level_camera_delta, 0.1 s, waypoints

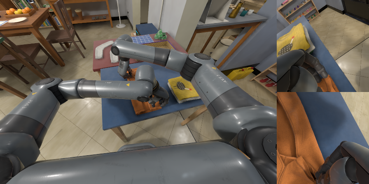R -58 465 468, 35 87 34, -62 48 -62, 0, tips 16 41 125, 24 50 125, 6 54 126, -13 50 121. L 108 463 239, -11 99 -12, -96 -14 -23, 30, tips 17 -24 124, 26 -70 125, 6 -70 124, -15 -70 121. Camera 499, 0 82 57, 100 0 0

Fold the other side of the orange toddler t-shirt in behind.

R500496504t501500499i500505501m500498499r500503500 L500496500500499500499t500500500i500500500m500501500r500500500
